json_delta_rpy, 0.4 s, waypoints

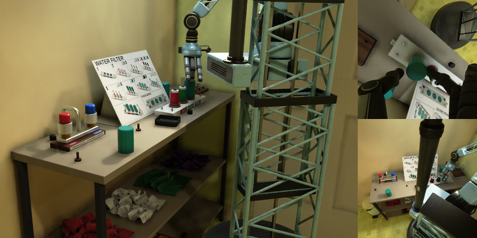R 532 194 996, -3 1 -100, -99 13 3, 66, tips 0 -46 176, 30 122 160, 0 43 178, -30 125 157. Camera -1373 762 1400, 92 -25 -30, -25 -97 3

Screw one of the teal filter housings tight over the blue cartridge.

{"arm": {"position": {"x": 0.3, "y": 0.6, "z": -11.9}, "rotation": {"roll": 0.0, "pitch": 0.0, "yaw": 33.8}, "thumb": {"thumb_x": 0.0, "thumb_y": 0.3, "thumb_z": 0.0}, "index": {"index_x": 0.0, "index_y": 3.8, "index_z": -3.8}, "middle": {"middle_x": 0.0, "middle_y": 0.4, "middle_z": 0.0}, "ring": {"ring_x": 0.0, "ring_y": 0.3, "ring_z": -0.6}}}
